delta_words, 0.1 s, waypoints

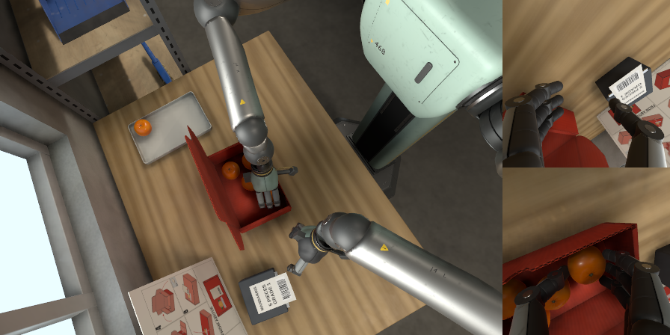R -42 876 165, 4 95 -29, 16 -30 -94, 51, tips 0 -33 145, 23 33 147, 0 35 147, -23 27 146. L 37 824 -14, -36 91 -20, -31 -32 -89, 70, tips 0 45 145, 23 -43 147, 0 -43 147, -23 -43 147. Base. Camera 1716, -10 96 28, 99 11 0

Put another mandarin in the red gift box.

R left 1 down 17 tipaway 0 close 14t500510499i500495500m500492500r500500500 L right 0 tipaway 1 ccw 1 close 1t500500500m500500500r500500500 B500500500
